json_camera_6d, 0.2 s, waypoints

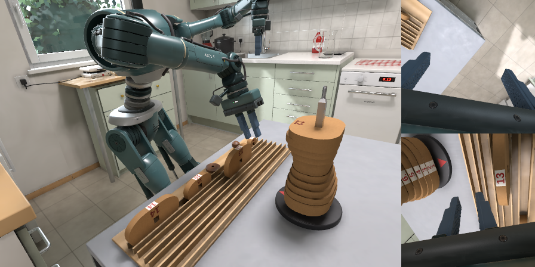R 153 0 658, 36 92 15, -68 15 72, 24. L 244 -350 941, 8 91 41, 28 -42 86, 110. Base. Camera 433, -8 -91 -41
{"right": {"position": [0.153, 0.000, 0.658], "rotation": [-0.635, 0.364, -0.682, -0.681, 0.152, 0.716], "gripper": 0.024}, "left": {"position": [0.244, -0.350, 0.941], "rotation": [-0.957, -0.050, 0.287, 0.281, -0.417, 0.864], "gripper": 0.110}, "base": [0.000, 0.000, 0.000]}

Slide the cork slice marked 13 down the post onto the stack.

{"right": {"position": [0.143, 0.006, 0.676], "rotation": [-0.635, 0.364, -0.682, -0.736, -0.015, 0.677], "gripper": 0.024}, "left": {"position": [0.245, -0.350, 0.941], "rotation": [-0.957, -0.050, 0.287, 0.281, -0.417, 0.864], "gripper": 0.110}, "base": [0.000, 0.000, 0.000]}
